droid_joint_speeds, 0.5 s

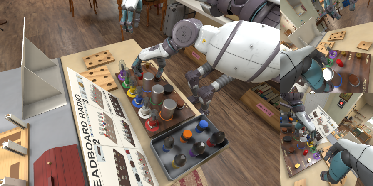R joints 131 45 -75 111 84 -73 27, 724 -58 239, 0 0 -100, 76 65 0, 41, tips 22 27 153, 30 88 154, 6 89 154. L joints 137 60 -96 117 80 -57 28, 723 180 128, 1 -1 -100, -84 54 -1, 64, tips 22 -15 153, 30 -100 155, 6 -100 155. Torso joints 285. Camera 921 612 562, -21 -59 -78, -95 33 1

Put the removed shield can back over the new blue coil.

[0.01, 0.00, 0.00, 0.00, 0.00, 0.00, 0.00, 0.65, 0.000, 0.000, 0.000, 0.000, 0.000, 0.000, 0.000, 0.000, 0.000, 0.25, 0.03, 0.10, -0.09, 0.33, -0.22, -0.17, 0.47, 0.000, 0.000, 0.000, -0.002, 0.001, 0.000, 0.000, 0.000, 0.000, -0.002]
